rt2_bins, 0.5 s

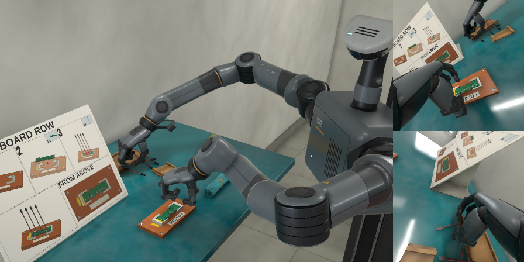R 644 -308 28, 5 8 -100, 92 40 7, 6, tips 18 31 107, 25 62 109, 6 44 75, -13 41 67. L 520 -37 66, 3 -2 -100, -88 48 -4, 21, tips 17 -20 107, 26 -72 109, 6 -44 74, -13 -40 66. Camera 636 983 764, -14 -90 -42, -99 13 5

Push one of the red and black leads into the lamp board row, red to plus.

0 163 95 143 148 148 156 240 128 128 128 128 128 128 128 128 128 128 128 128 128 128 128 128 128 128 198 128 128 128 128 128 128 128 128 128 128 128 128
